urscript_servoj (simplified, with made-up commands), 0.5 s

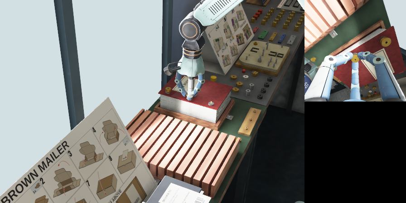R joints -15 28 101 -4 42 67, 468 134 98, 0 0 -100, 66 -75 0, 14, tips 0 -15 147, 13 7 147, -13 7 146. Torso joints 259. Base. Camera -257 1131 894, 55 -62 -56, -74 -67 0
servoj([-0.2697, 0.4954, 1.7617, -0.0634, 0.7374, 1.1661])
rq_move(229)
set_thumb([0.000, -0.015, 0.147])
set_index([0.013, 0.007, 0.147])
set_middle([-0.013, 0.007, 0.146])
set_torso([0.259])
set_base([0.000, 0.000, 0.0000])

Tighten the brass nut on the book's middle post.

servoj([-0.2694, 0.4959, 1.7576, -0.0610, 0.7444, 2.2641])
rq_move(254)
set_thumb([0.000, -0.006, 0.143])
set_index([0.001, 0.002, 0.141])
set_middle([-0.003, 0.000, 0.140])
set_base([0.000, 0.000, -0.0001])
